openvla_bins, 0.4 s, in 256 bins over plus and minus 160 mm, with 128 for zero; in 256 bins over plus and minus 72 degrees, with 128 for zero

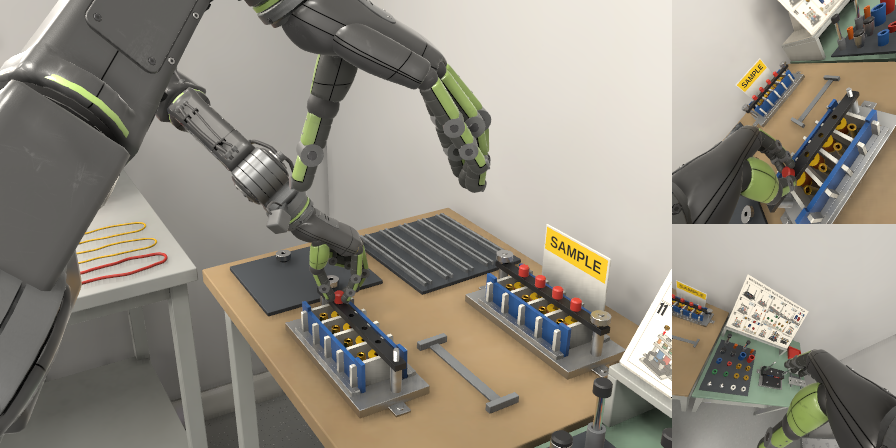R 34 -39 561, 3 90 43, 99 -7 7, 96, tips 15 -12 123, 21 106 124, 4 106 125, -13 107 122, -28 104 102. L 5 105 1196, 4 90 43, -99 9 -9, 8, tips 15 -34 125, 24 -56 126, 6 -58 125, -10 -42 57, -22 -41 52. Base. Camera 1542, -3 -90 -43

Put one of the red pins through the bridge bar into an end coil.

128 128 128 128 128 128 255 128 128 128 128 128 128 128 128 128 128 128 128 128 128 128 128 130 129 128 128 128 0 128 128 128 128 128 128 128 128 128 128 128 128 128 128 128 128 128 128
